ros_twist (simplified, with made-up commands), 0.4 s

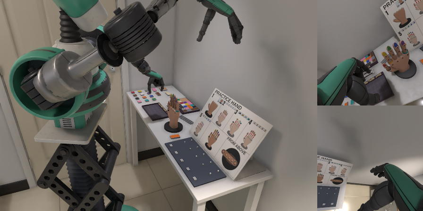R 491 14 630, 0 0 -100, 100 0 0, 96, tips 15 -12 123, 21 106 124, 4 106 125, -13 107 122, -28 104 102. L 261 499 218, 0 0 -100, -88 -47 0, 40, tips 15 -9 125, 15 -84 126, 6 -44 74, -10 -40 66, -21 -39 59. Base. Camera 336 -772 792, -4 88 -47, 100 5 1

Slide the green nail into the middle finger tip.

finished: true
